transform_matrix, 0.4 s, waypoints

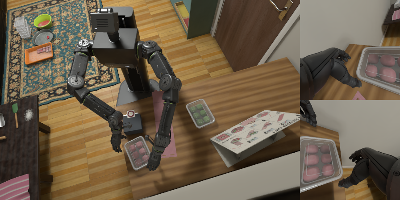R 629 88 889, 4 17 -98, 98 -22 0, 70, tips 13 -2 104, 18 81 105, 3 81 105, -10 82 102, -23 79 90. L 705 269 888, -4 -17 -99, -98 21 0, 70, tips 13 2 105, 18 -81 105, 3 -81 105, -11 -81 102, -23 -80 90. Base. Camera 851 391 2049, -41 -13 -90, -11 99 -9
right matrix: 0.218 0.975 0.037 0.629 0.960 -0.221 0.169 0.088 0.173 -0.001 -0.985 0.889; gripper: 0.070; thumb: 0.013 -0.002 0.104; index: 0.018 0.081 0.105; middle: 0.003 0.081 0.105; ring: -0.010 0.082 0.102; little: -0.023 0.079 0.090
left matrix: -0.211 -0.977 -0.035 0.705 -0.962 0.214 -0.168 0.269 0.171 -0.001 -0.985 0.888; gripper: 0.070; thumb: 0.013 0.002 0.105; index: 0.018 -0.081 0.105; middle: 0.003 -0.081 0.105; ring: -0.011 -0.081 0.102; little: -0.023 -0.080 0.090
base: 0.000 0.000 0.000

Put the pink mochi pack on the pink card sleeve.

right matrix: 0.218 0.975 0.037 0.626 0.960 -0.221 0.170 0.095 0.174 -0.002 -0.985 0.835; index: 0.018 0.080 0.105; middle: 0.003 0.080 0.105; little: -0.024 0.081 0.089
left matrix: -0.220 -0.975 -0.038 0.700 -0.960 0.223 -0.168 0.264 0.172 0.000 -0.985 0.835; little: -0.023 -0.082 0.089
